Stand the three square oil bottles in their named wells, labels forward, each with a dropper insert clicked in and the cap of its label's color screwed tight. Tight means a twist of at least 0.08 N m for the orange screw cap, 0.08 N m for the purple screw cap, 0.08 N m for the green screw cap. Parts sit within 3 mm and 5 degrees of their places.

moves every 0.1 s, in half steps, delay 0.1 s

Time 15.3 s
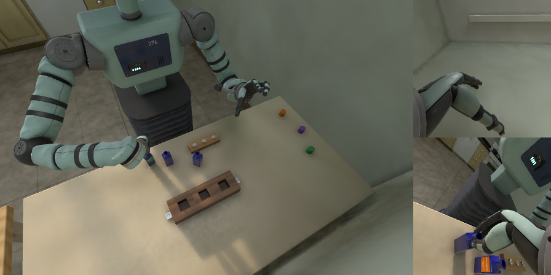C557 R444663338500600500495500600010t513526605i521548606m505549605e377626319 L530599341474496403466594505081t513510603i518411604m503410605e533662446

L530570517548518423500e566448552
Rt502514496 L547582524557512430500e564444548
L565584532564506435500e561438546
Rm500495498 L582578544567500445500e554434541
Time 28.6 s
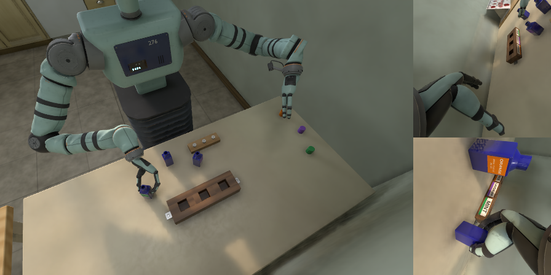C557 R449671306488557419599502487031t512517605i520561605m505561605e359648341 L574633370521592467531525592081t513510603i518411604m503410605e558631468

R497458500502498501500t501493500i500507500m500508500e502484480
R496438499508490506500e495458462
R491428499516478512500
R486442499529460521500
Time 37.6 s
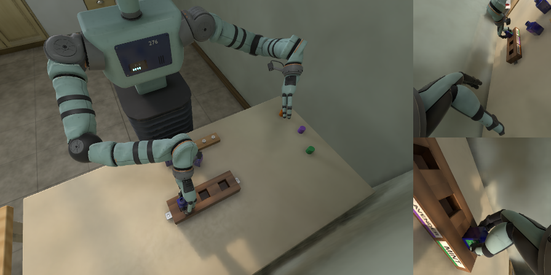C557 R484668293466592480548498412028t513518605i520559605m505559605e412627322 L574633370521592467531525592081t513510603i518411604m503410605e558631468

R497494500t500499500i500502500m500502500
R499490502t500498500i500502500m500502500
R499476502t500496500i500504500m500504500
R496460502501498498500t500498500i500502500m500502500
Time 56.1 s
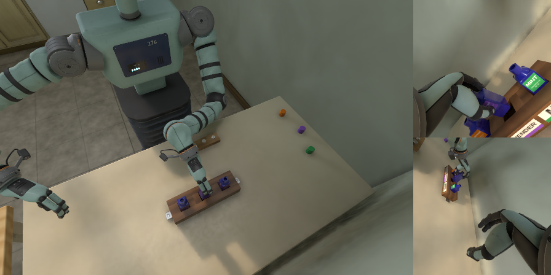C557 R405633278516592464594475476045t513510604i520568605m505568605e326613348 L501660304530591473454539580028t513482604i519442605m505441605e512652397

L501506506
L503502510
L504500508503500500500
L500502503510500497500
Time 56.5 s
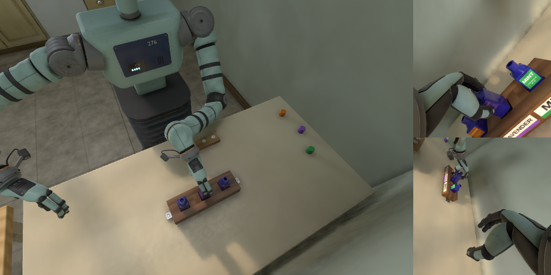C557 R405633278516592464594475476045t513510604i520568605m505568605e326613348 L501662305530592474454538580028t513482604i519442605m505441605e513653398

L498506496514500495500
L496506495514500495500
L496504495511500495500
L498504496510500497500
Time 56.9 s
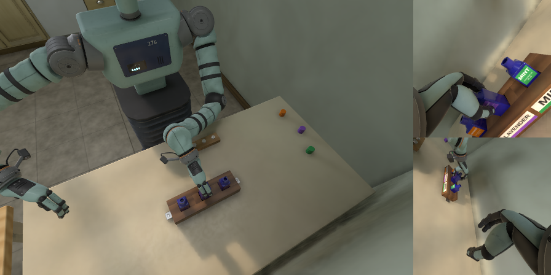C557 R405633278516592464594475476045t513510604i520568605m505568605e326613348 L501664304533593482455532583028t513482604i519442605m505441605e510651394

L498504496511500498500
L500506497508500499500
L500506500
L500506503
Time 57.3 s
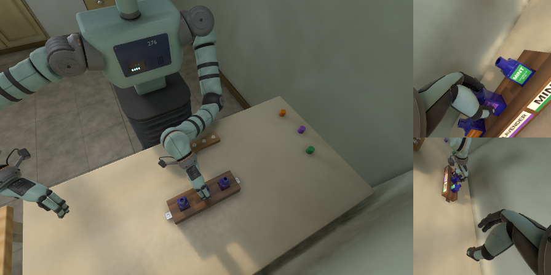C557 R405633278516592464594475476045t513510604i520568605m505568605e326613348 L501666302534593489455527585028t513482604i519442605m505441605e508650392

L500508503
L500508503
L500504503
hold
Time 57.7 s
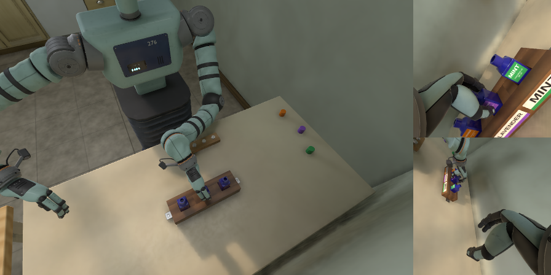C557 R405633278516592464594475476045t513510604i520568605m505568605e326613348 L501668302534593489455527585028t513482604i519442605m505441605e508650393

hold
L500496503500498500500t500484496i499508498m500507498
Lt500493499i500504499m500503499
L500494503t500501500i500499500m500499500
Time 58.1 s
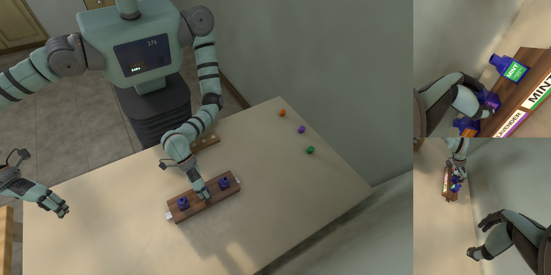C557 R405633278516592464594475476045t513510604i520568605m505568605e326613348 L501668302534593489454527585028t513482604i519442605m505441605e508650393

R504496505t500503500i500497500m500497500 L500494503500502500500
R516500516499496502500t500506500i500495500m500492500 L500494503t500501500i500498500m500498500
R529504531499492502500i500495500m500495500 L502490504t500501500i500498500m500498500
R549506548499486502500t500505500i500494500m500495500 L502474504t500503500i500496500m500496500
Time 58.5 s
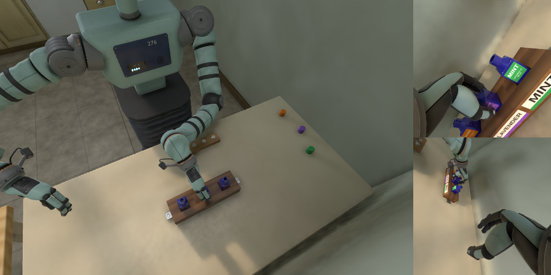C557 R408634281516592464595475479036t513514604i520564606m505562605e326613348 L501667302534593489455527585033t513484605i520439605m505438605e508650393

R568512563499480502500t500504500i500494500m500496500 L502458504t500506500i500492500m500494500e504488491
R580516574500478503500t500504500 L510440510500504500500t500505500
R586518579500476503500t500504500 L524426522497508500500t500503500i500496500
R588518580502476504500t500502500i500498500 L551436546496516502500e573496525
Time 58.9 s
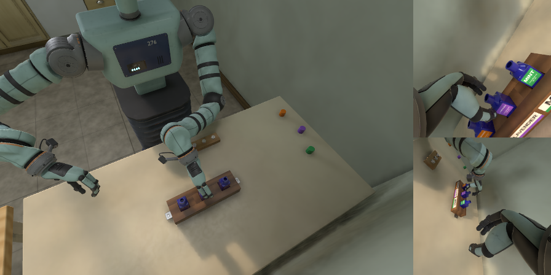C557 R425638296520592467597477495027t513519604i520558606m505559605e330615343 L503655304534593487458527586044t513489605i520432606m505433605e510649392

R588520583504476505500t500507499i499496499m500496499 L576452569495524504500m500499500e612500553
R589522581504476508500t500501500i500499500m500499500 L589462581496526505500e611504575
R589524581506474509500i500501500 L593464587498528503500e602500588
R586524579506474509500 L591466585497528500500e596490596
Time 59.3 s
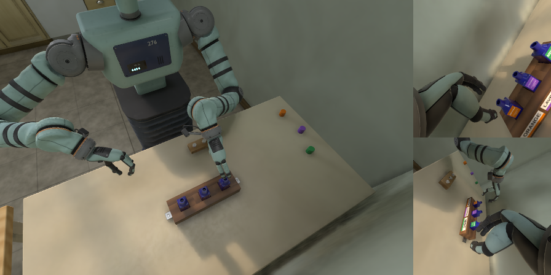C557 R446644316519595474598484514023t513521604i520557605m505557605e343621333 L523645323527593476477530593045t513490605i520432606m505432605e534649408

R584524578507476510500m500501500 L590468584498528499500
R584526578509476511500e602540460 L591470583501528498500
R584528578509476511500e609538468 L593472584501528498500
R586530579511476513500e612530475 L594474585500528497500
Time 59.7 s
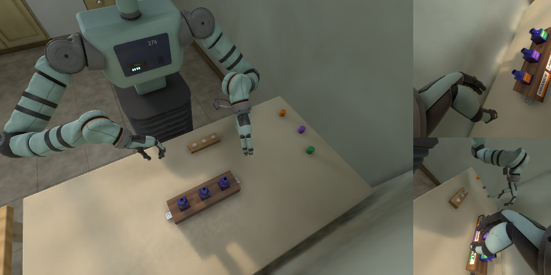C557 R462650331515597482595491529024t513521604i520558605m505558605e365630324 L540640338524593471496531595045t513490605i520432606m505432605e552643433

R586530576512478514500e614524481 L593476587501528496500e542456619
R584530575514478515500 L591478585502526494500e527456610
R581534573514476515500 L591480583503526492500e516458598
R571534566513478512500 L589480579506524492500e508460582
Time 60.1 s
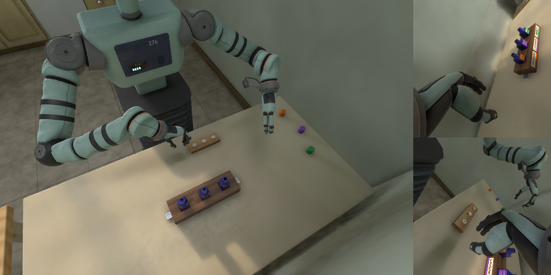C557 R481659348505600493589498545024t513521604i520558605m505558605e391634322 L560636357521592467517529594045t513490605i520432606m505432605e559634458

R559534555512484511500 L581484573506522492500e502468563
R535534533508492506500 L561486556503518492500
R512532514504496501500 L541490539504512495500
R499518502 L519494521
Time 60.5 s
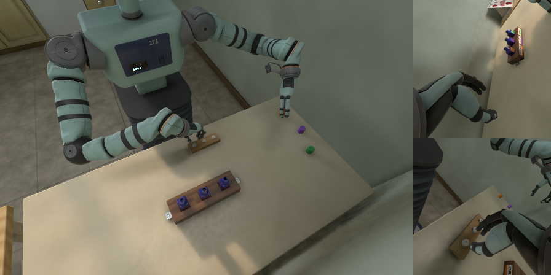C557 R490667357499600499585501552024t513521604i520558605m505558605e402637325 L574633369521592467532526591045t513490605i520432606m505432605e558629468

hold
L497496500500500500500
hold
hold
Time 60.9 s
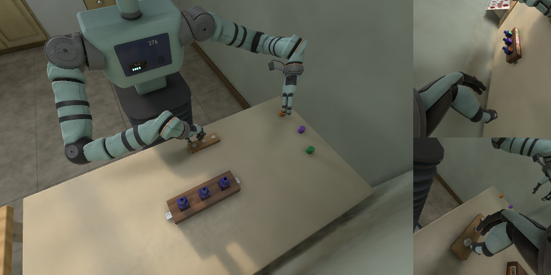C557 R490667356500600500585500552024t513521604i520558605m505558605e402638326 L575633370521592467532525591045t513490605i520432606m505432605e558628469

hold
hold
hold
R494498498 L494496498
hold
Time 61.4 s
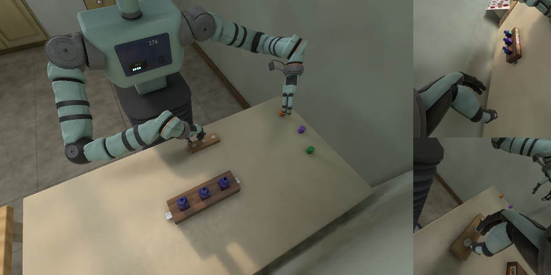C557 R490667356500600500585500552024t513521604i520558605m505558605e401638326 L575633370521592467532525591045t513490605i520432606m505432605e559628469

hold
hold
R497516500
R496534499
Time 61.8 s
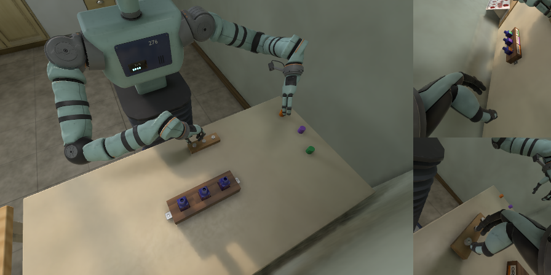C557 R489668356500600500585500552024t513521604i520558605m505558605e401639326 L575633370521592467532525591045t513490605i520432606m505432605e559628469

R496538499
R496530499500500500500
R496516502
hold
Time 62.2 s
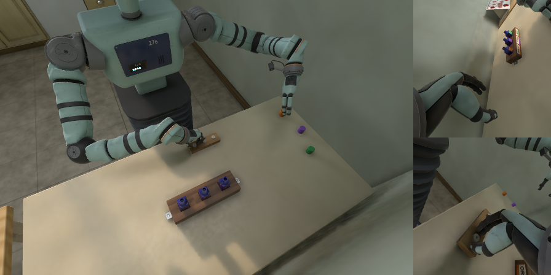C557 R489676356500600500585500552024t513521604i520558605m505558605e400642328 L575633370521592467532525591045t513490605i520432606m505432605e559628469

hold
R498498499500506500500t500503500i500497500m500498500
R498498499500510500500t500505500i500495500m500496500
Rm500496500
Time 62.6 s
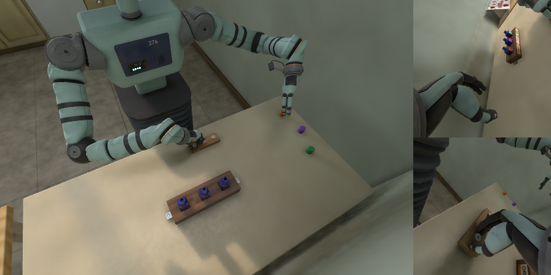C557 R489676356500600500587500550023t513521604i520557605m505557605e399643329 L575633370521592467532525591045t513490605i520432606m505432605e559628468

Rt500505500i500495500m500496500
Rt500504500i500495500m500496500
Rt500504500i500495500m500496500
Rt500505500i500494500m500495500
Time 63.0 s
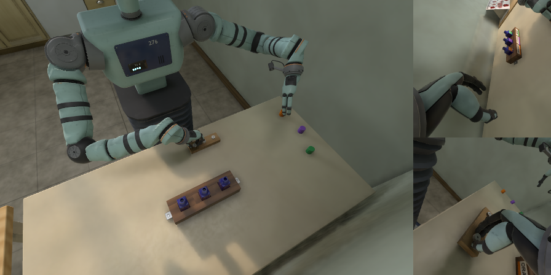C557 R489676356500600500587500549013t513526605i520551606m505552605e399643329 L575633370521592467532525591045t513490605i520432606m505432605e559628468

Rt499500500i500499500m500495500
Rt500503499i499498499m500499500
Rt500508497i499496498m500498498
Rt501513496i499494498m500497498
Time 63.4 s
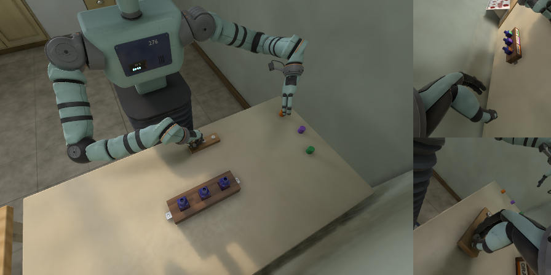C557 R489676356500600500587500549010t513527605i520549605m505550605e399643329 L575633370521592467532525591045t513490605i520432606m505432605e559628468

Rt501513496i499493498m500495498
R497496500m499495498
R497476500
R495454494498504496500m499494497
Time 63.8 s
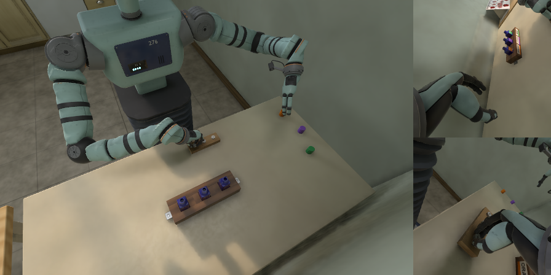C557 R489675356500600500587500549008t513528604i521549606m505550605e400642328 L575633370521592467532525591045t513490605i520432606m505432605e559628468

R490444463491516481500
R484442430486530468500e438510500
R480444404484538464500e429520510
R478450393484542464500
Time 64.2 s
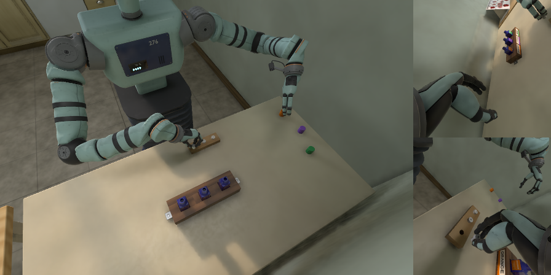C557 R488663345515598492593488534008t513528604i521548605m505550605e389642327 L575633370521592467532525591045t513490605i520432606m505432605e559628469

R481456390491544469500
R482458388498544476500
R482462384503546485500 L499498502
R485466383507546493500
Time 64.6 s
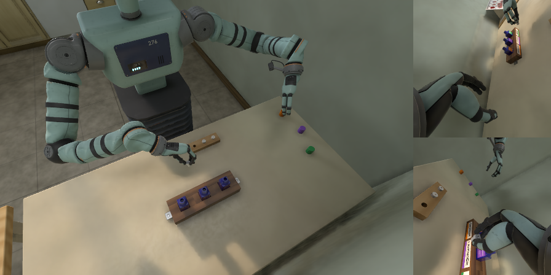C557 R485654320530593480595470504008t513528604i521548605m505550605e380642328 L575633370521592467532525591045t513490605i520432606m505432605e559628469

R487472387512544504500
R488480397515540511500
R490498431511528508500
R493514465506516505500
